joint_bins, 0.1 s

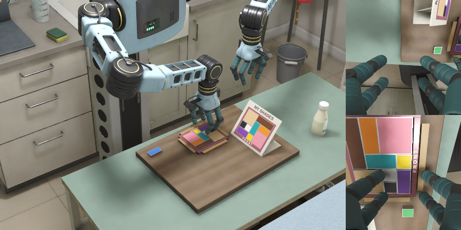R joints 81 26 -102 109 -103 78 92, 383 -41 53, 0 0 -100, -99 13 0, 48, tips 19 -33 132, 19 32 132, -19 32 132, -19 -31 132. L joints 101 45 -101 117 -84 84 -26, 409 133 175, 0 0 -100, -13 -99 0, 45, tips 18 31 131, 19 -31 131, -19 -31 131, -19 30 131. Torso joints 636. Base. Camera 1294 -1113 1154, -56 56 -61, 71 71 0

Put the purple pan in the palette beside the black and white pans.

131 130 130 131 131 130 128 147 128 128 128 128 128 128 128 128 128 128 128 128 128 128 128 128 128 128 128 103 128 128 128 128 128 128 128 128 128 128 128 128 128 128 128 128
